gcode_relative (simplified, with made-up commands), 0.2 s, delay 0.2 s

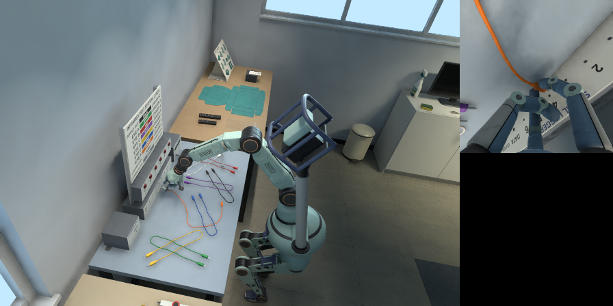R 624 34 38, 42 6 -91, 89 15 42, 18, tips 0 27 105, 14 5 145, -9 1 143. Base. Camera 212 1174 1236, 6 -79 -61, -98 -16 10

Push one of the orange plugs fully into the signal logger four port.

G91 G1 X1.6 Y-4.1 Z1.7 A0.3 B-0.4 C0.5 S2.6
M100 (thumb) 0.0 0.0 1.2
